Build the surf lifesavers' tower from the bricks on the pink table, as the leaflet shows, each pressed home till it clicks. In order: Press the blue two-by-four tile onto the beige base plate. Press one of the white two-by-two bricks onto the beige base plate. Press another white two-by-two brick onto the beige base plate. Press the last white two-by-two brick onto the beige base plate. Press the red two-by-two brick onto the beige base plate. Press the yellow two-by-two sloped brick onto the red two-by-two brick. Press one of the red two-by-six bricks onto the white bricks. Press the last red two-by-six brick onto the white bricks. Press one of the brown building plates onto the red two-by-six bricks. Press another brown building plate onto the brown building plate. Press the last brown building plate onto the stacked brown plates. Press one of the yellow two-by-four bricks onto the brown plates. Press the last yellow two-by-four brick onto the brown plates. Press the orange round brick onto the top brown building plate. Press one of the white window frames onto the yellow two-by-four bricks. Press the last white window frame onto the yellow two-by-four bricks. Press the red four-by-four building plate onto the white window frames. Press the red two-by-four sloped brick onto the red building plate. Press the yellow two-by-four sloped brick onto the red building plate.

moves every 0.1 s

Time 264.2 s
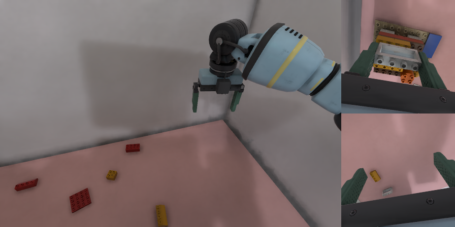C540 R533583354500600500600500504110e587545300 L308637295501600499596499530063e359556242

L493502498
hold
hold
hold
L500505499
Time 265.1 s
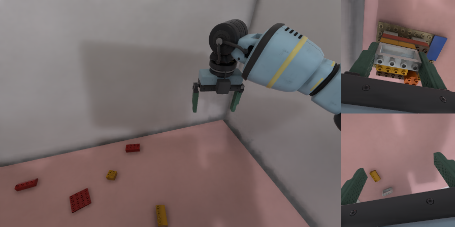C540 R533583354500600500600500504110e587545300 L307639294500600499596500530063e359558244

L498502501
L498501499
L500501497
L501501498
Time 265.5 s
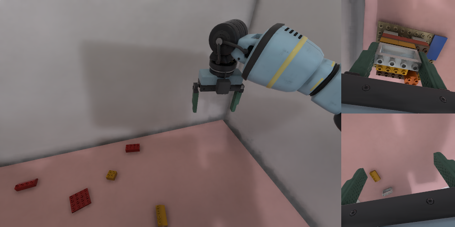C540 R533583354500600500600500504110e587545300 L307639294500600499596500529063e359558244

L503503501
L503508501
L502514501
L502515501
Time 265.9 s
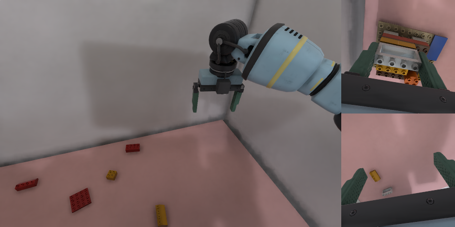C540 R533583354500600500600500504110e586545301 L307640295499600499595501530063e359559245

hold
L502506501
L502502501
L502501501
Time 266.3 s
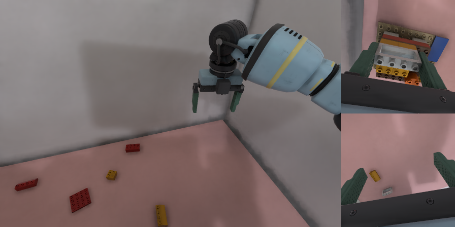C540 R533583354500600500600500504110e587545301 L307641294500600499595500530063e359559244

hold
hold
hold
hold
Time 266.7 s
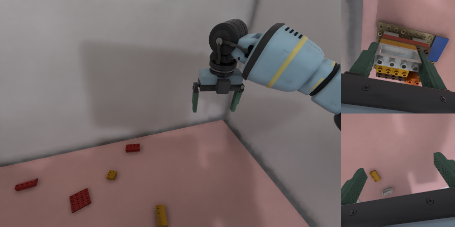C540 R533583354500600500600500504110e587545300 L308641294500600499596500530063e359559244

L500501500500500500527
hold
hold
hold
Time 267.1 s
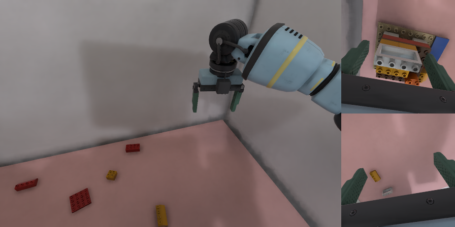C540 R533583354500600500600500504110e587545300 L308641294500600499596500530090e359559244

L501499500
L500495500
L500488500
L500478500
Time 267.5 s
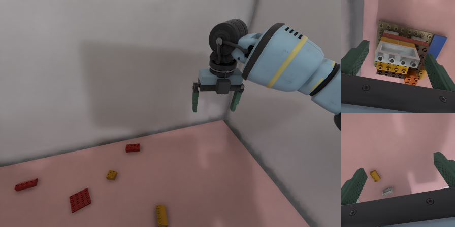C540 R533583354500600500600500504110e587545300 L308637294500600499596500529090e359558243

L501470500
L508467503
L517469507
L532476513
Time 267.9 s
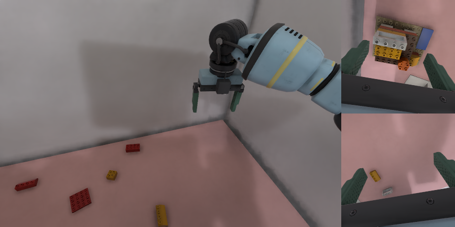C540 R533583354500600500600500504110e587545301 L313624297500600499596501530090e356552236

L546484519500500499500
L556494521
L561500522e499496500
L563505520e501497503
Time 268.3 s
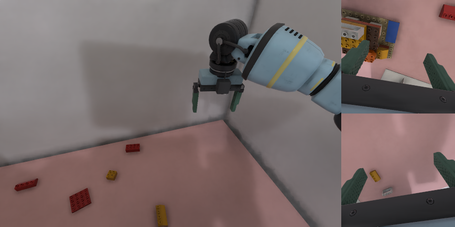C540 R533583354500600500600500504110e587545300 L337621305500600499596501529090e355550232

L564506518e501498508
L564507515
L563506513
L562506511
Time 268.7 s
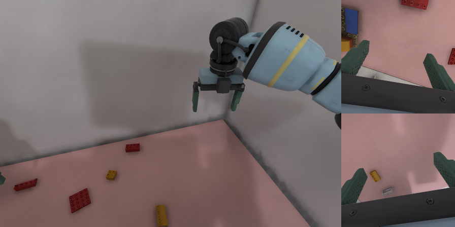C540 R533582354500600500600500504110e587545300 L364623311500600499596501530090e356549236

L562507509
L563508506
L562507503e508499522
L562507500e510499525
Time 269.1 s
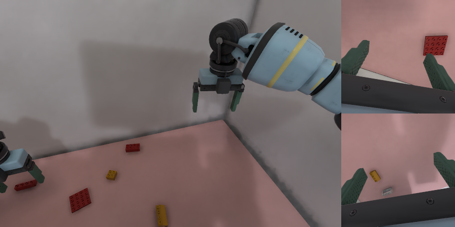C540 R533583354500600500600500504110e587545300 L391627314500600500596500530090e359550245

L561506499e511500526
L561508496e513503528
L560506495500501500500e515503529
L560506491e518504530
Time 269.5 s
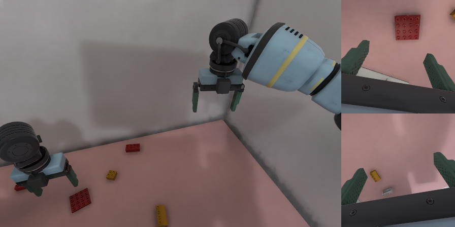C540 R533583354500600500600500504110e587545300 L417630312499600499596501529090e365550257

L560507488e520504531
L560506487e523504532
L560507485e527507533
L560506482e531508533
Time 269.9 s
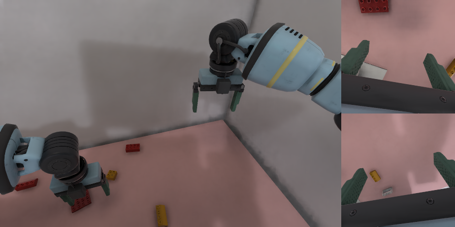C540 R533583354500600500600500504110e587545300 L443633306499600499596501529090e375553272

L559507479e534510532
L559507477e539512532
L559507475e543513530
L559507472e547514528
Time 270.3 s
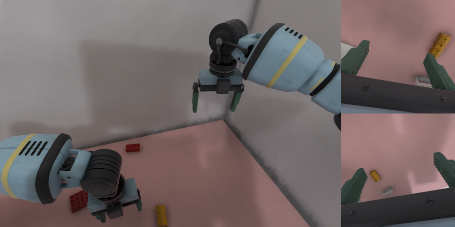C540 R533583354500600500600500504110e587545300 L468636295499600500596501529090e392558285

L558506470e551515525
L557508467e554519521
L556509467e557518517
L550512468
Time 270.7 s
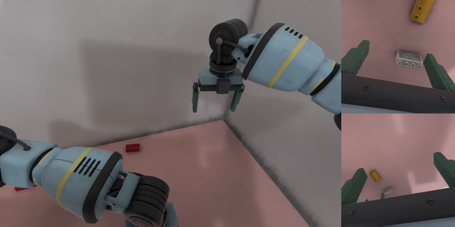C540 R533583354500600500600500504110e587545300 L489638283500600500596501529090e415565295

L541515473
L528515481
L516513488
L507508494
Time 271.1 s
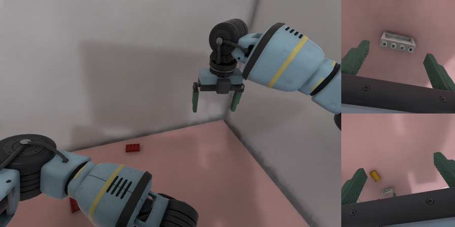C540 R533583354500600500600500504110e587545300 L502644274500600500596500529090e430572296

hold
hold
hold
L499506501
L498514502499501500500
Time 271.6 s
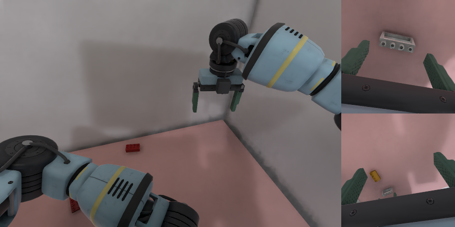C540 R533583354500600500600500504110e587545300 L503645274500600500596500529090e431573295

L497522502
L498525501e501511496
L499521500
L500514500
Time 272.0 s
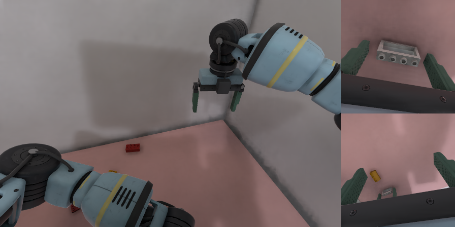C540 R533583354500600500600500504110e587545300 L502655274500600499596500528090e431578294

L500507500
hold
hold
hold
L500500500500500500460
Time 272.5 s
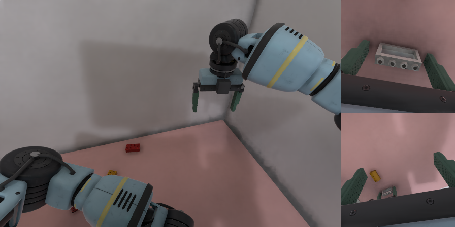C540 R533583354500600500600500504110e587545300 L502657274500600499596500528090e431579293

L500500500500500500460
L500500500500500500460
L500500500500500500460
L500500500500500500490
L500500500500500500490
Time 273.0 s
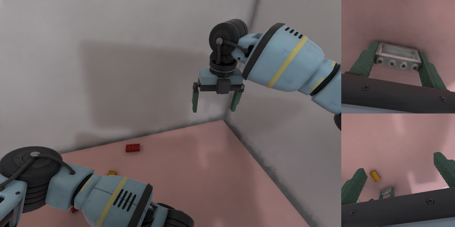C540 R533583354500600500600500504110e587545300 L502657274500600499596500528063e431579293

L500498500500500500490
L500495500
L496491503
L489486508
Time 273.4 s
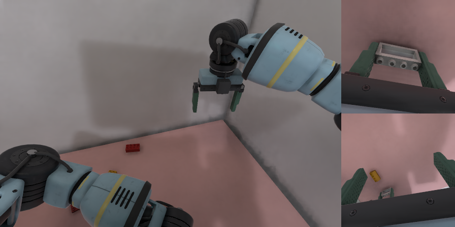C540 R533583354500600500600500504110e587545300 L501654275500600499596500528063e430578294

L476484515
L463485522e461479499
L452488527e451477495
L446490530e446477489
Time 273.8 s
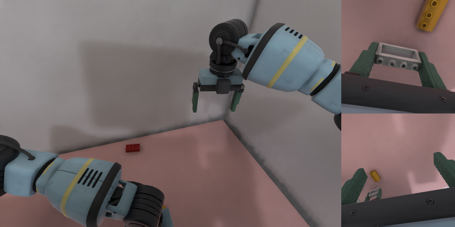C540 R533583354500600500600500504110e587545300 L487649284500600499596500528063e414569293

L443492529e446480484
L442493528e449481479
L442495524500499500500e452483476
L442494523e455484473
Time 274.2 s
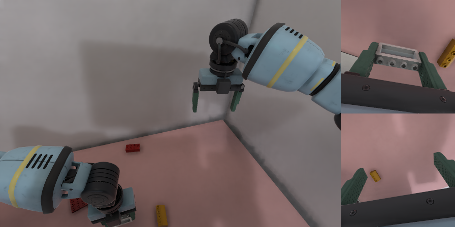C540 R533583354500600500600500504110e587545300 L462646296501600499596500528063e391561285

L442495519e460486471
L441494518
L441495516
L441496513
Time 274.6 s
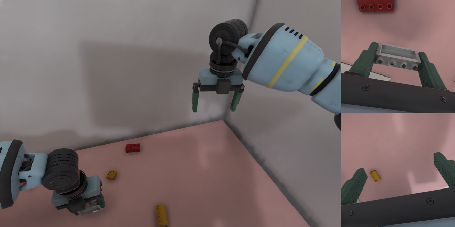C540 R533583354500600500600500504110e587545300 L434643304501600499596500529063e375556271

L441495511e474489468
L442494508
L441494506
L441495504
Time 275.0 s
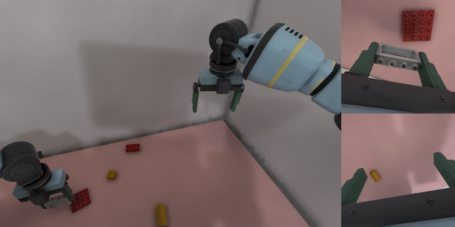C540 R533583354500600500600500504110e587545300 L409641307501600499596500529063e364552256

L441495501
L441495498
L441495496
L441495494e491495474
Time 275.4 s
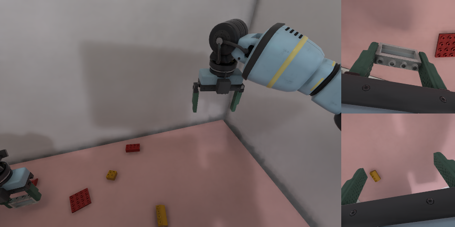C540 R533583354500600500600500504110e587545300 L383639306501600498596500529063e358552243

L440495492
L440494490
L440495487
L441495485
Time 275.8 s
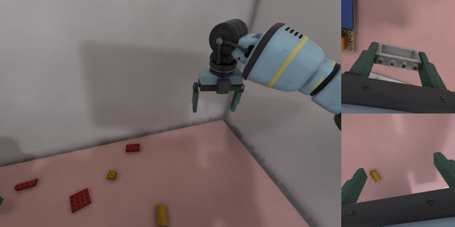C540 R533583354500600500600500504110e587545300 L361637302501600498596500529063e355551232

L440495482
L440496479
L440496477501499501500
L440497476
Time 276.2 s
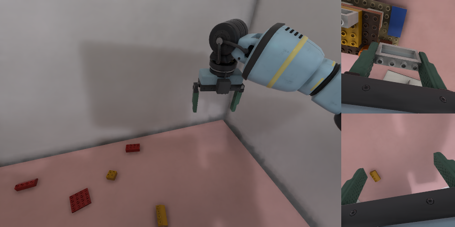C540 R533583354500600500600500504110e587545300 L332635292501600499596500529063e354551225

L443499475
L451502477
L463505482
L477505489
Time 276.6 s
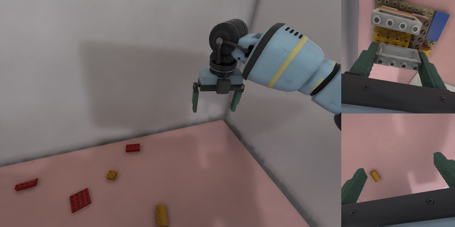C540 R533583354500600500600500504110e587545300 L313636284501600499596500529063e354552225

L488504494
hold
hold
hold
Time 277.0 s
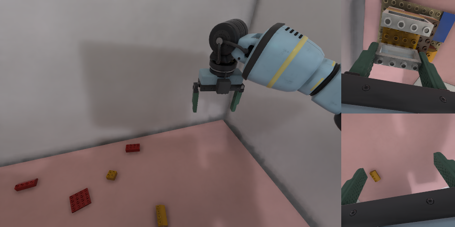C540 R533583354500600500600500504110e587545300 L311637283500600499596500529063e355553226

L500505500500501500500
L500510500
L501508500
L502502500
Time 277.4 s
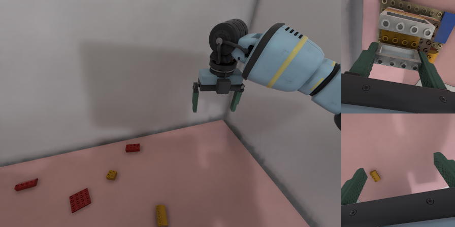C540 R533583354500600500600500504110e587545300 L311639283500600499596500529063e355553227

L500501501
L498501501
L498501499
L500501497
